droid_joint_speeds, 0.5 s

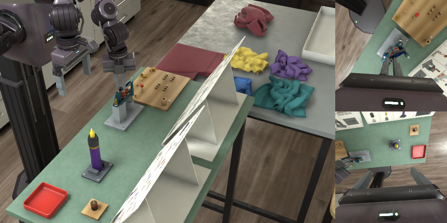R joints 163 36 -145 100 -84 51 128, 442 -290 328, 0 0 -100, 0 -100 0, 110. L joints 142 -6 -132 99 -35 43 -39, 438 -46 156, 0 1 -100, 83 55 1, 10. Torso joints 751. Base. Camera 1134 -1083 1047, -34 69 -63, 90 44 0

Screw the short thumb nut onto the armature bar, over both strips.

[0.00, 0.00, 0.00, 0.00, 0.00, 0.00, 0.00, 0.00, 0.02, 0.00, -0.02, 0.01, 0.05, 0.00, -2.04, 0.93, -0.002, 0.000, 0.000, 0.000]
